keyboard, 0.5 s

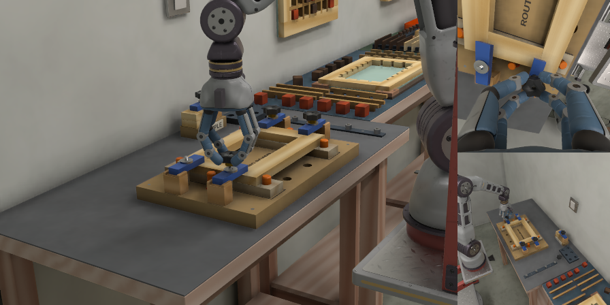R -19 450 1239, 0 100 -1, 96 0 -28, 15, tips 19 -15 146, 18 16 146, -18 15 146, -18 -15 146. Base. Camera 531, -2 34 94, 100 5 0

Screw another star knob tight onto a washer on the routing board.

> f3 x15 thumb -1 -1 1 index 1 1 1 middle 0 -1 0 ring 1 0 -1
